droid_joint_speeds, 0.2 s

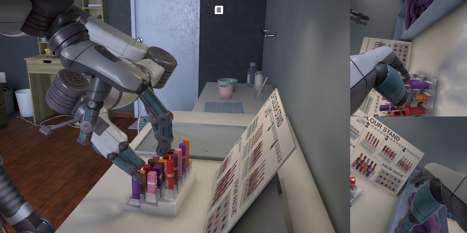R joints 106 76 -85 136 -127 72 -114, 582 -280 252, 0 0 -100, 100 0 0, 119, tips 21 -14 152, 30 130 154, 6 130 155. L joints 84 22 -96 128 6 -97 46, 526 -88 89, 43 36 -83, -71 70 -7, 19, tips 22 -31 153, 23 -85 155, 9 -54 93. Torso joints 476. Base. Camera 793 -796 462, -22 93 -30, 97 23 0

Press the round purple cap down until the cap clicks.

[-0.01, -0.01, -0.01, 0.00, -0.01, 0.00, 0.01, 0.00, 0.000, 0.000, 0.000, 0.000, 0.000, 0.000, 0.000, 0.000, 0.000, -0.01, 0.36, 0.32, 0.24, 0.30, 0.58, 0.18, 0.85, 0.000, 0.000, 0.000, 0.000, 0.000, 0.000, 0.000, 0.000, 0.000, 0.003, 0.000, 0.000, 0.00]
